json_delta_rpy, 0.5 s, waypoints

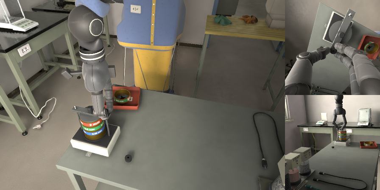R 901 47 170, 0 1 -100, -96 -29 0, 11, tips 0 -18 176, 15 15 177, -15 16 177. Base. Camera 1289 267 580, -75 -19 -63, -24 97 -1

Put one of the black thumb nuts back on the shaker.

{"arm": {"position": {"x": -0.7, "y": -3.0, "z": -0.1}, "rotation": {"roll": -0.6, "pitch": 0.0, "yaw": -57.7}, "grip": 0.00, "thumb": {"thumb_x": 0.0, "thumb_y": 13.6, "thumb_z": -5.7}, "index": {"index_x": 0.0, "index_y": -9.0, "index_z": -3.5}, "middle": {"middle_x": 0.0, "middle_y": -9.9, "middle_z": -3.8}}}
